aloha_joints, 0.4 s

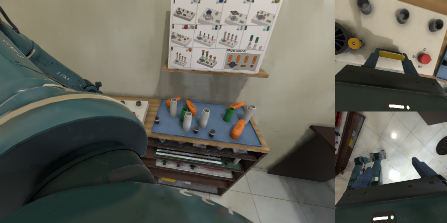R joints 89 92 -67 132 -75 106 -138, 282 -362 257, 0 0 -100, 0 -100 0, 110. L joints 24 129 -87 110 -83 10 35, 167 656 94, 29 29 -91, 71 -70 0, 59. Torso joints 414. Base. Head 49 41. Camera 84 63 529, 49 57 -66, 76 -65 0
[0.421, 2.243, -1.512, 1.928, -1.449, 0.168, 0.613, 0.54, 1.557, 1.607, -1.171, 2.305, -1.303, 1.854, -2.405, 1.00, 0.414, 0.000, 0.000, 0.000, 0.862, 0.720]

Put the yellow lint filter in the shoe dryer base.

[0.401, 2.226, -1.511, 1.918, -1.468, 0.152, 0.637, 0.45, 1.558, 1.602, -1.169, 2.305, -1.302, 1.858, -2.399, 1.00, 0.413, 0.000, 0.000, 0.000, 0.860, 0.720]
